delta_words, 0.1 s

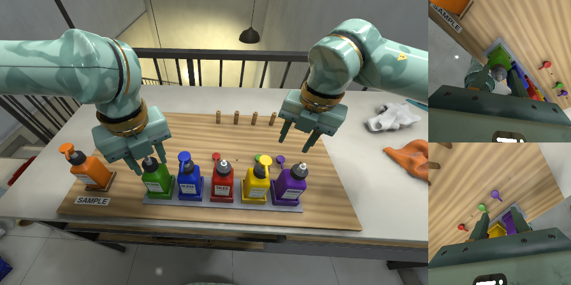R 198 327 274, 0 100 -1, 84 -1 -55, 48. L -138 315 204, 0 100 0, 85 0 53, 44. Base. Head 2 50. Camera 463, 0 77 64, 100 0 0

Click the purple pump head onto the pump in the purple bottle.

R right 3 down 46 away 18 ccw 21 L up 1 ccw 29 B500500500
